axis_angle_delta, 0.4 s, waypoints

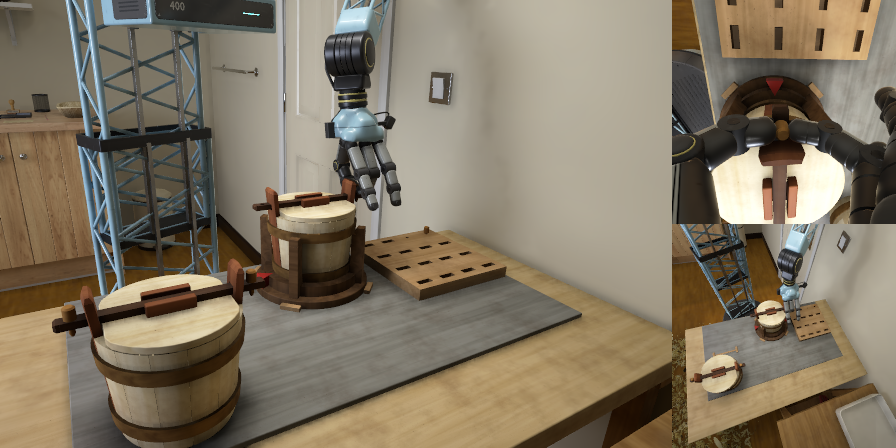R 559 98 199, 11 2 -99, 92 -38 10, 9, tips 0 -19 157, 30 95 176, 0 13 160, -30 105 172. Base. Camera 1129 -683 471, -59 73 -34, 77 63 3

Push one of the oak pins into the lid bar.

position: 0.0 0.0 -0.1; rotation: -0.07 -0.44 0.89 0.1; gripper: 1.3; thumb: 0.0 -0.2 0.0; index: 0.0 0.2 -0.1; middle: 0.0 0.3 -0.1; ring: 0.0 0.1 0.0
base: 0.0 0.0 0.0
